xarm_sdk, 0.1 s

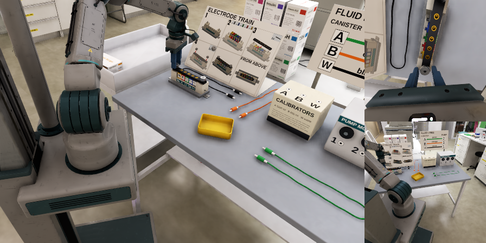R 413 454 86, 0 0 -100, -65 -76 0, 34. Base. Camera 162 -617 637, 20 75 -62, 97 -23 4
arm.set_servo_cartesian([412.7, 454.4, 86.4, -179.9, 0.0, -40.7])
arm.set_gripper_position(262)
base.move(0.0, 0.0, 0.0)

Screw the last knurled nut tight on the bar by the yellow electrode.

arm.set_servo_cartesian([411.8, 453.7, 86.8, -180.0, -0.1, -11.9])
